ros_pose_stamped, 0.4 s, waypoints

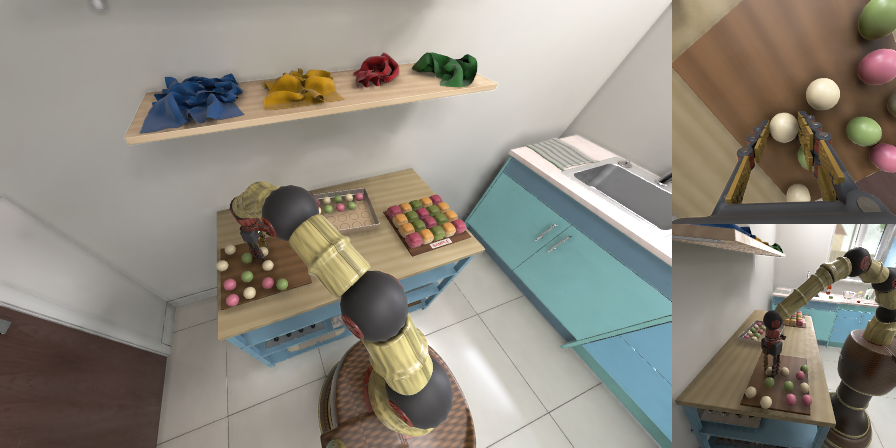R 663 323 897, 0 0 -100, -87 50 0, 45. Base. Camera 53 174 1742, 61 -19 -77, -29 -96 1
pose: {position: {x: 0.6633, y: 0.3230, z: 0.8974}, orientation: {x: 0.500, y: -0.866, z: -0.001, w: 0.002}}
gripper: {position: 0.0453}
base: {forward: 0.0000, left: 0.0000, turn_left: 0.000}

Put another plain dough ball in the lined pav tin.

pose: {position: {x: 0.6641, y: 0.3231, z: 0.8974}, orientation: {x: 0.500, y: -0.866, z: -0.001, w: 0.002}}
gripper: {position: 0.0424}
